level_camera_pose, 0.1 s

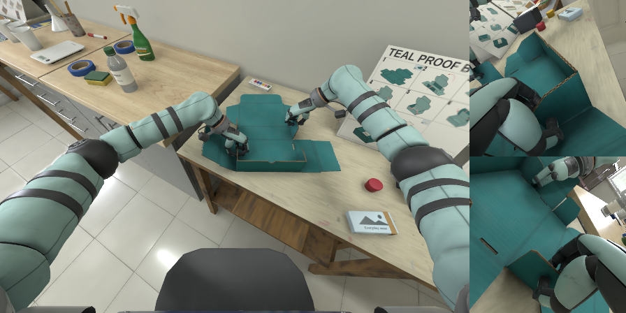R 217 465 453, 1 100 5, -100 1 5, 0, tips 15 29 90, 16 41 91, 5 38 58. L 11 488 329, 2 96 -28, -100 1 -5, 0, tips 17 -31 90, 16 -43 91, 5 -38 52. Base. Head 0 48. Camera 502, 0 83 56, 100 0 0
R554616363501600505400501505000t500500500i500500500m500500500 L503622332502596472400501495000t500500500i500500500m500500500 B500500500 E500500

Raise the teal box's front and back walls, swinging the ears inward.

R554615361501598520400500505000t502516491i503488491m500500497 L503623332502596472400501495000t500484490i503514491m500500501
